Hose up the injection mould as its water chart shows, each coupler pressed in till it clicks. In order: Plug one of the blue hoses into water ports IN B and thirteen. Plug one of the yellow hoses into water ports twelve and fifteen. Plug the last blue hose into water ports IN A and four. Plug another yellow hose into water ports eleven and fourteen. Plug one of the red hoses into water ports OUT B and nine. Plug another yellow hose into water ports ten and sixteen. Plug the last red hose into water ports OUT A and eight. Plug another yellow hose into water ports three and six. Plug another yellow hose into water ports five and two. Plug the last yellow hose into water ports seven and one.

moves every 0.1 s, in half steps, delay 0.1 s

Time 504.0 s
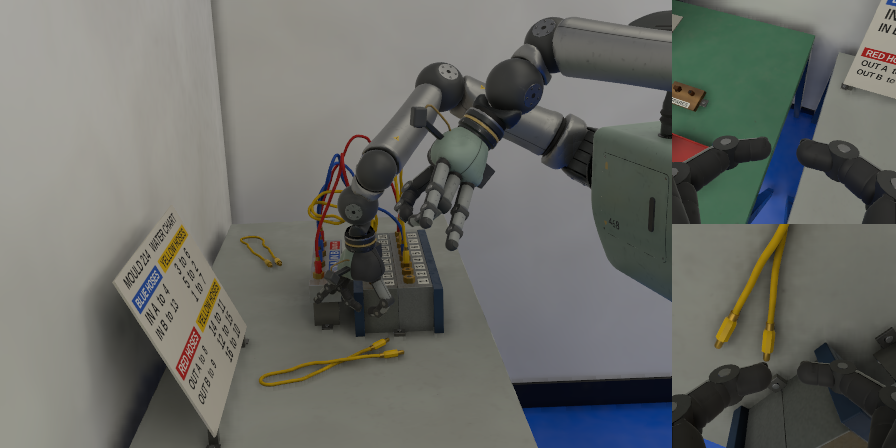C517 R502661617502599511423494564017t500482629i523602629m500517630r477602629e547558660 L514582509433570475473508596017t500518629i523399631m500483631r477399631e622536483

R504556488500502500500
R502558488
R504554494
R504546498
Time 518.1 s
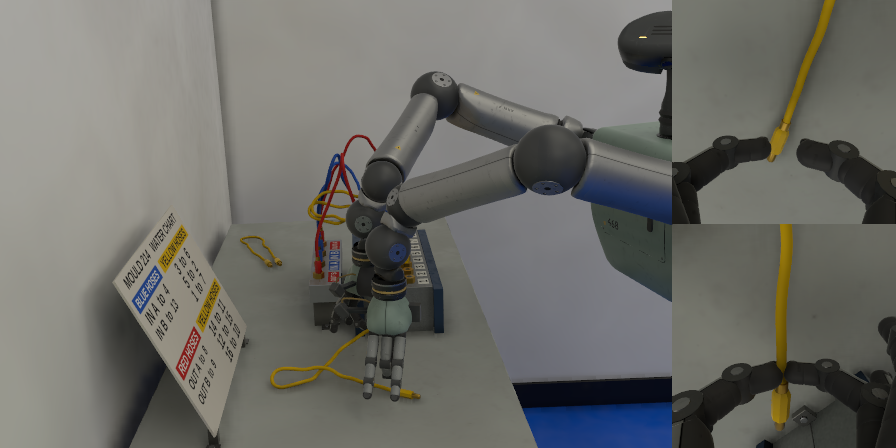C517 R504669611500600500427500568000t500490630i523577645m500507632r477577645e545563664 L510672572498600500526501597017t500518629i523399631m500483631r477399631e570568529

L498546502
L502546498
L502540498
L504524498500500500500
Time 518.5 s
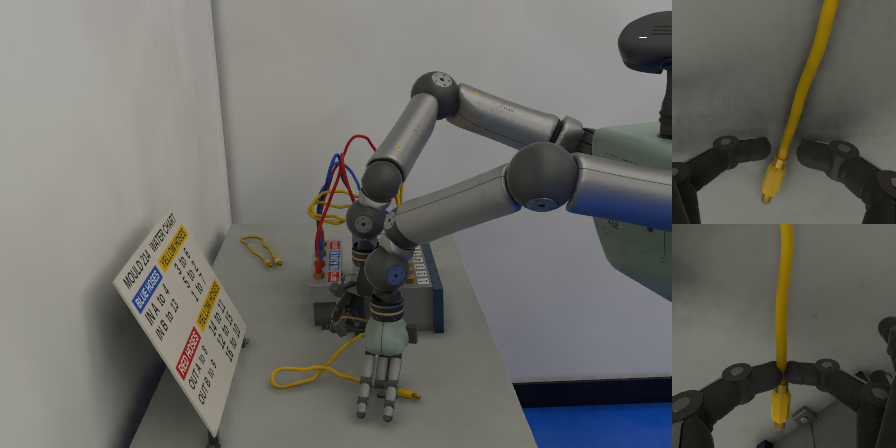C517 R504669610500600500427500568000t500490630i523577645m500507632r477577645e545563664 L509682573497600501529500596017t500518629i523399631m500483631r477399631e567574531

Lt500499501i500498498m500502501
R502498498 Lt500496501m500504501r500499499
hold
Lt500496501m500504501
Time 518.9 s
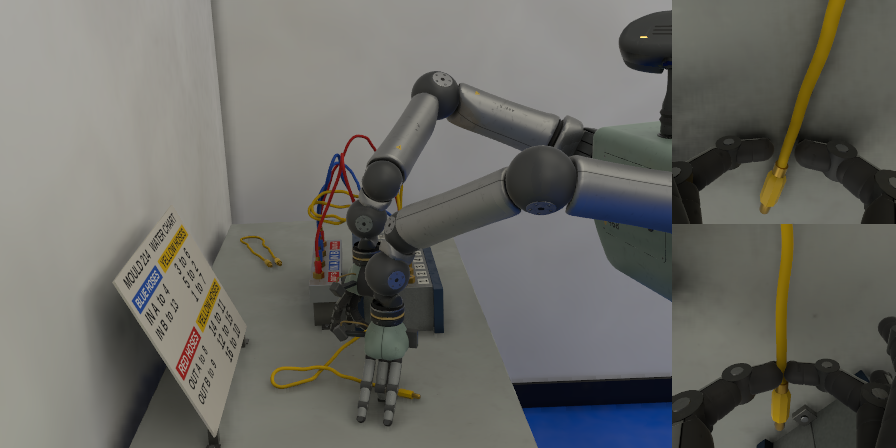C517 R504669610500600500427500568000t500490630i523577645m500507632r477577645e545563664 L509683573496600500529501596012t500516628i523399631m500486630r477399630e567576531

Lt500497501m500504501
Lt500497501m500504501
Lt500497501m500504501
Lt500497501i500498498m500504501
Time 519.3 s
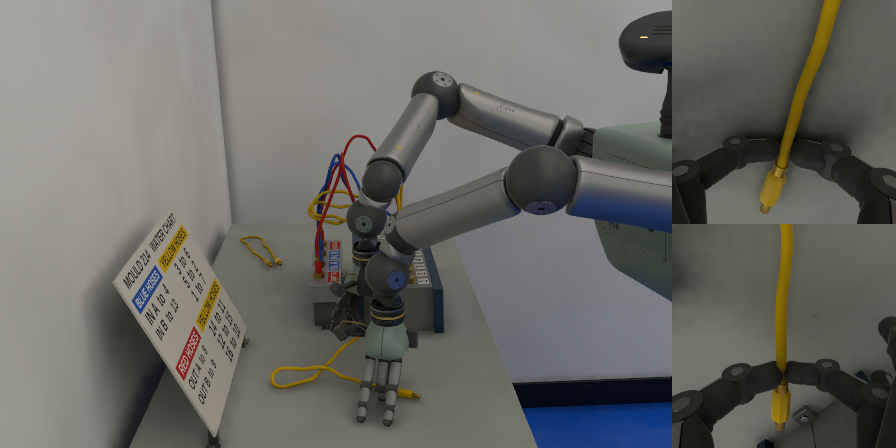C517 R504669610500600500427500568000t500490630i523577645m500507632r477577645e545563664 L509683573496600500529501596005t500513628i523399631m500490630r477399630e567576531

L504508498t500496500m500505500
Lt500500499m500502499
Lt500498498i500500499m500506497r500501500
Lt500496498i500503503m500509496r500504504
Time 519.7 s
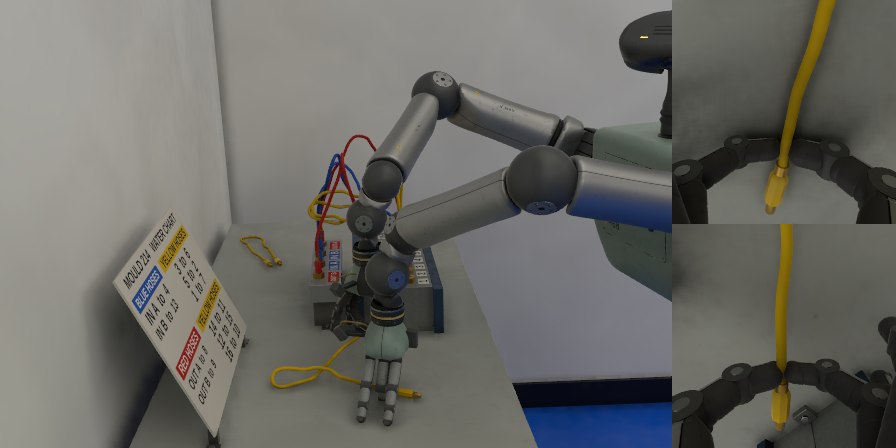C517 R504669610500600500427500568000t500490630i523577645m500507632r477577645e545563664 L509683573496600501529501596004t500512628i523400631m500490630r477399631e567576531

Lt500495498i500506505r500507506
Li500508506r500509507
Li500508506m500508496r500508506
Lr500508506
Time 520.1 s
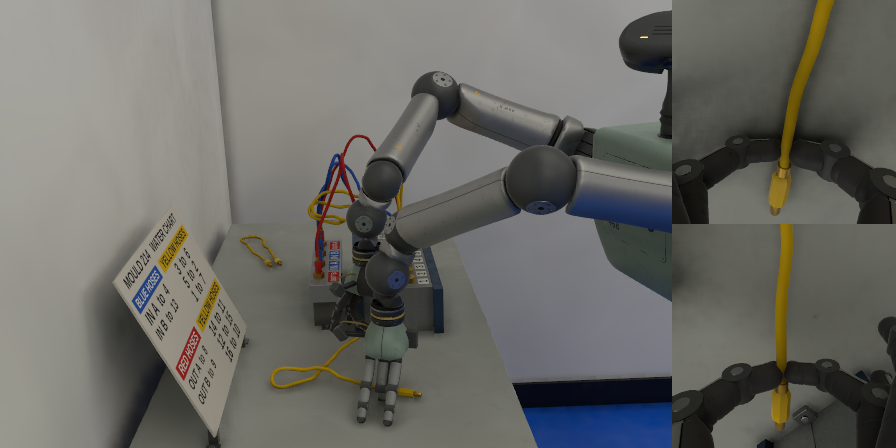C517 R504669610500600500427500568000t500490630i523577645m500507632r477577645e545563664 L509683573496600499529502596004t500512628i523402633m500491630r477401632e567576532

Lr500506505
R502496500 L504502502t500494497m500510494
R500480502500504502500 L506478500504498500500t500488493m500518488
R500460506498508504500 L506448496504494500500t500483489m500526480r500508506
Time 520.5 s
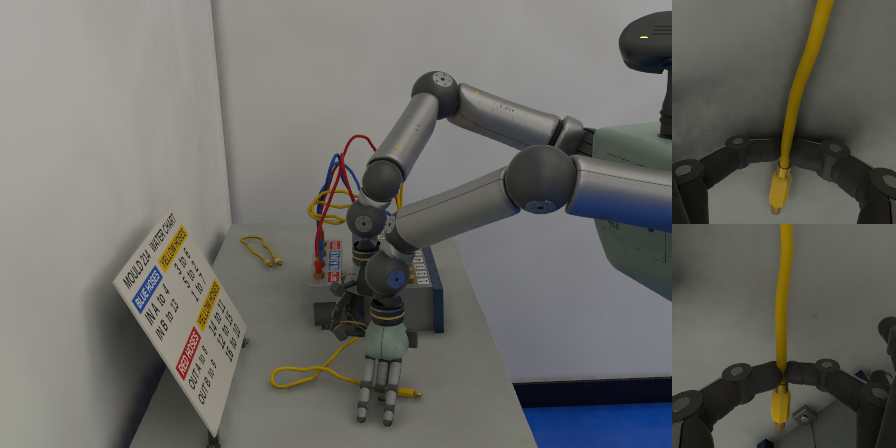C517 R504668610500600500427500568000t500490630i523577645m500507632r477577645e545563664 L509682572496600499528502596003t500512628i523404635m500491630r477402633e567576532

R502440508498512506500 L506412492502488502500i500507504r500506504
R502426508498516506500 L508390492500486502500i500506504r500504503
R500420506498516506500 L508380492500486504500t500484489i500506504r500504503
R498418504498518508500 L506378492500484504500i500506503r500504503
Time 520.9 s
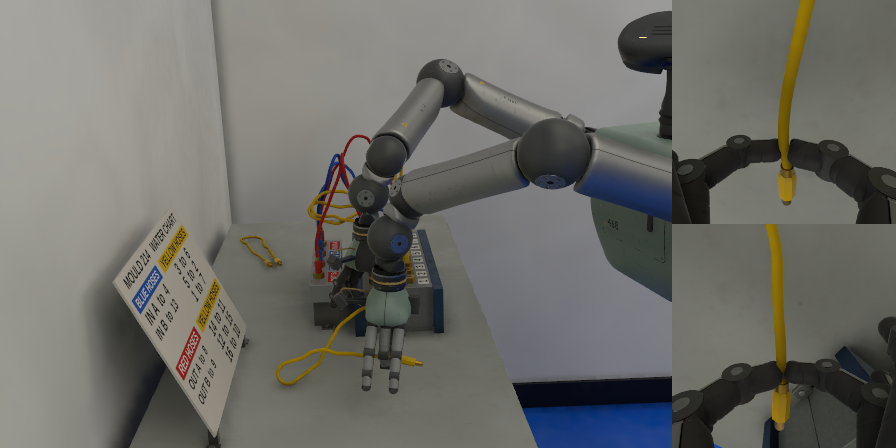C517 R503655612496600499434498575000t500490630i523577645m500507632r477577645e549558668 L510663571494600499520502598002t500511628i523412641m500492629r477410639e571565528

R500414502498520508500 L506380494500482506500i500503502r500501501
R500408502496524508500 L506382496498478508500i500502501
R500402502496526510500 L508384496498476510500i500502501
R500402506495528514500e534460511 L510390496501476514500i500501500
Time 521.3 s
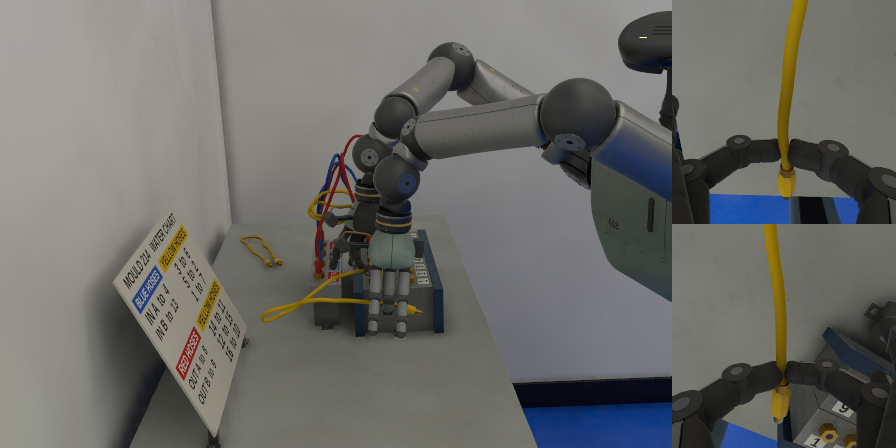C517 R503636613489599497447497585000t500490630i523577645m500507632r477577645e554550672 L510638570489599498505503600002t500511628i523417643m500492629r477412641e578552527

R500416506489528526500 L512410492499474526500i500501500e541450482
R502436506486528539500 L512430490496474540500i500502501
R502454508480524549500 L512450492494478552500i500503501
R500462506478520555500 L510464492494482558500
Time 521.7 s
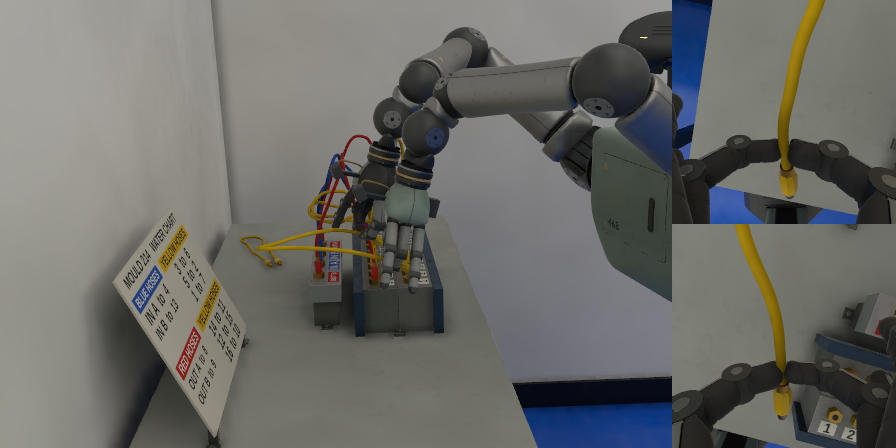C517 R502620614466594493467496594000t500490630i523577645m500507632r477577645e563543681 L512619569466594492486503599002t500511628i523419644m500492629r477412641e588540523

R492450496478514553500 L497454484496488556500i500502501
R481434487482508549500 L487434474496494550500i500502501
R475422479488504545500e518486507 L479422467494496544500
R473416475492500542500e516482497 L475416463492498542500i500501500
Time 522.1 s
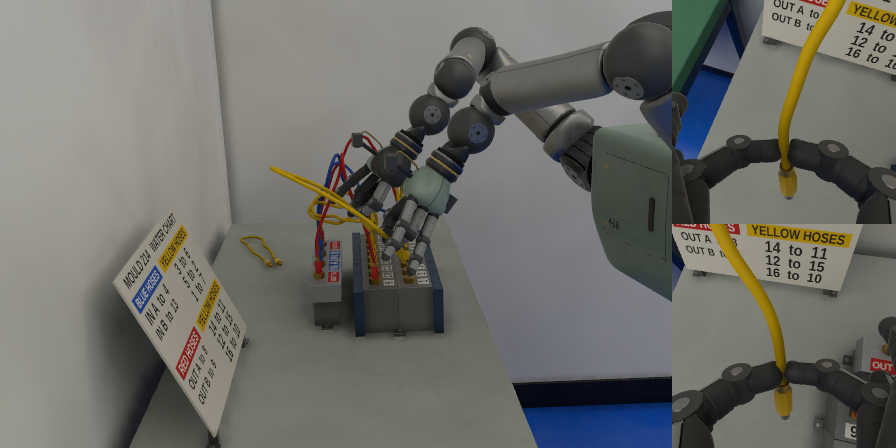C517 R498608614433573484477500597000t500490630i523577645m500507632r477577645e569544692 L510607565433573485478500597002t500511628i523422645m500492629r477412641e596534517

R471414477492500540500e512486496 L473414463492500540500
R469412477492500538500t500511492m500482487e506490494 L473414465492500540500
R469412477492500538500t500513491m500479485e504490492 L473414465492500538500
R469416477492500540500t500515489m500477482e502492490 L473416465492500538500
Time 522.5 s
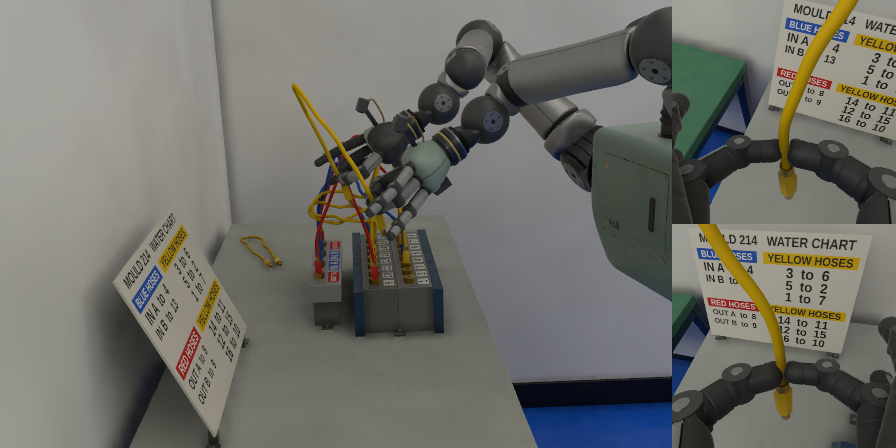C517 R491588608415549480477500597000t500490629i523577645m500507632r477577645e572541692 L503588557415549480477500597002t500511628i523423645m500492629r477412641e603529514

R473422479491500536500t500516488m500475480 L475422467491498536500
R477430481493500532500t500517487m500473477 L479430469493498532500
R481444487495500526500t500518486m500472476 L483446477495500526500
R488462490497500518500 L489462484497500518500e506496496
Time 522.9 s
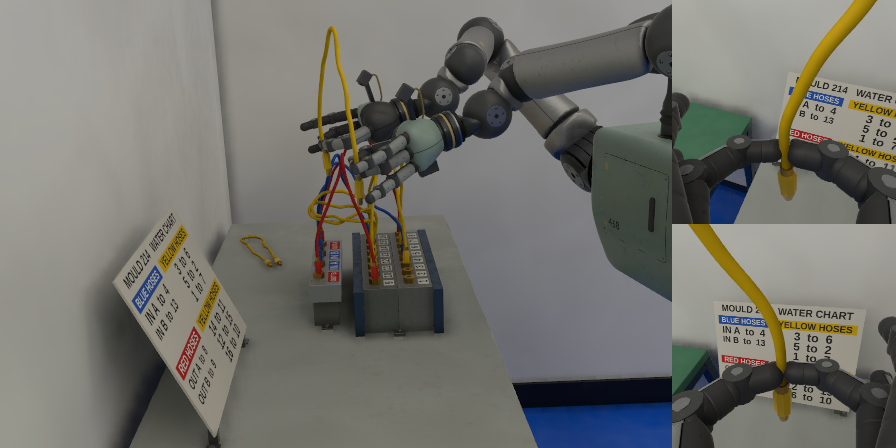C517 R484572604406525478477500597000t500490629i523577645m500507631r477577645e572539690 L497572550406526477477500597002t500511628i523423645m500492629r477412641e607527512

R496480494496500510500 L496480492498500510500
hold
Rt500517488m500474479 L504498500500500502500
Rt500513491i500498501m500478484r500498501
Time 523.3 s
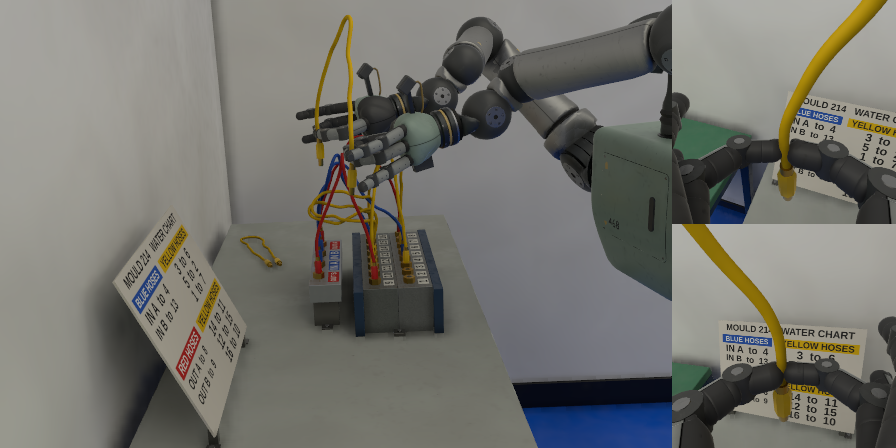C517 R483568603404519478477500597000t500490629i523577645m500507631r477577645e572539689 L496568549405519477477500597002t500511628i523423645m500492629r477412641e608526511

Rt500510494i500496502m500483489r500496502
Rt500509494i500498501m500485490r500498501
Ri500501500
Rr500502499
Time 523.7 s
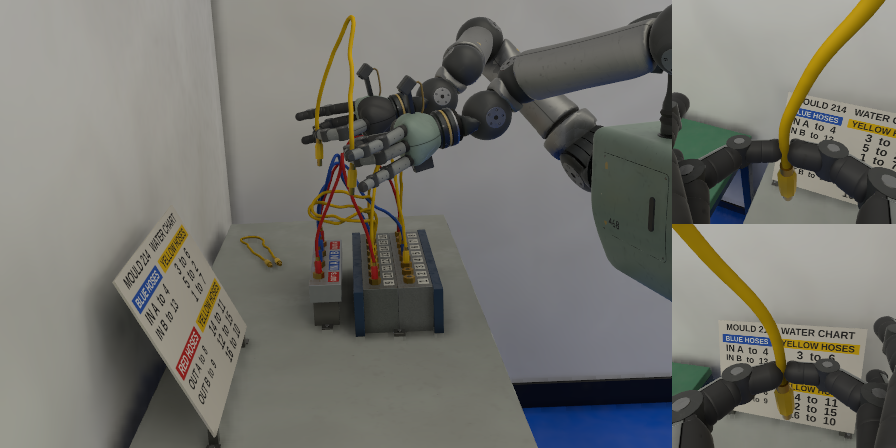C517 R483568603404519478477500597000t500490629i523575646m500508632r477575646e572539689 L496568549404519477477500597002t500511628i523423645m500492629r477412641e608526511

hold
Rr500502499
Ri500501500 B499499499
B494494497
